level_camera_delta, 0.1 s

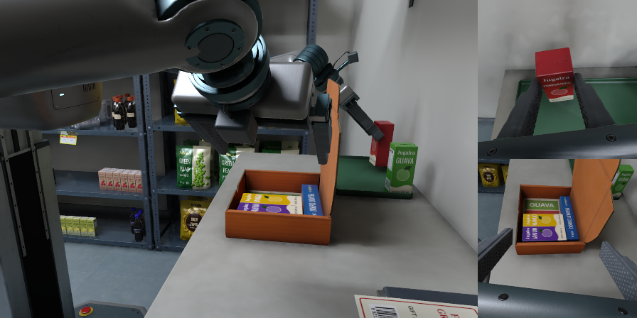R 42 118 453, 27 58 77, 94 0 -33, 128. L 365 195 921, 71 71 1, -1 2 -100, 47. Base. Camera 1166, 0 28 96, 100 0 0

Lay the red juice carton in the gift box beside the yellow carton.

R500500500 L460479496520521500497 B500500500
